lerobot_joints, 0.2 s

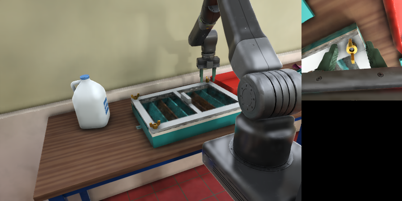R joints 12 55 71 0 54 8, 622 -187 91, 0 0 -100, -34 -94 0, 52. Torso joints 448. Base. Camera -300 420 533, 86 -25 -45, -33 -94 -9
{"j1.pos": 12.1, "j2.pos": 55.3, "j3.pos": 70.6, "j4.pos": -0.1, "j5.pos": 53.9, "j6.pos": 8.1, "grip.pos": 47, "t1.pos": 448.1, "forward.pos": 0.0, "left.pos": 0.0, "turn_left.pos": 0.0}

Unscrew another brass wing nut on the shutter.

{"j1.pos": 12.1, "j2.pos": 55.3, "j3.pos": 70.6, "j4.pos": -0.1, "j5.pos": 53.9, "j6.pos": 8.2, "grip.pos": 47, "t1.pos": 448.1, "forward.pos": -0.1, "left.pos": 0.1, "turn_left.pos": 0.0}
